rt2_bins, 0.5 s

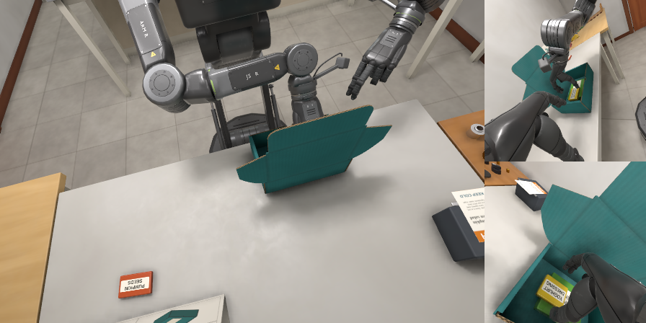R 427 132 883, 0 0 -100, 100 4 0, 75, tips 15 2 124, 23 92 126, 7 92 125, -10 40 66, -22 39 59. L 321 300 947, 11 -15 -98, -57 80 -19, 96, tips 15 13 123, 23 -102 126, 6 -106 126, -10 -40 66, -21 -39 60. Base. Camera 763 -57 1467, -49 -1 -87, 20 97 -12

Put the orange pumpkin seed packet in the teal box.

0 111 67 151 128 127 125 51 128 128 128 128 128 128 128 128 128 128 128 128 128 128 128 128 128 128 128 128 128 0 128 128 128 128 128 128 128 128 128 128 128 128 128 128 128 128 128 128
